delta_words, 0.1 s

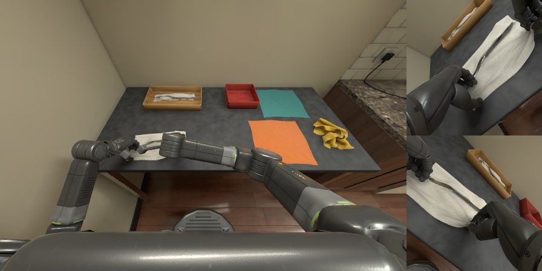R -132 553 334, 0 100 0, -17 0 98, 0, tips 16 47 121, 17 59 126, 4 52 124, -12 50 121, -28 52 109. L -334 578 328, 0 100 0, -17 0 -99, 37, tips 15 -21 125, 20 -73 125, 5 -73 125, -13 -74 122, -27 -76 109. Base. Head 0 53. Camera 593, 0 80 60, 100 0 0

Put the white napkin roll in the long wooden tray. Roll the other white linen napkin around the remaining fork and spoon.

R right 0t503523487i502478491m500494497r500501500l500500500 L down 4 near 1 tipaway 0 close 7t500494500i501505500m499505500r500506500l500506500 B500500500
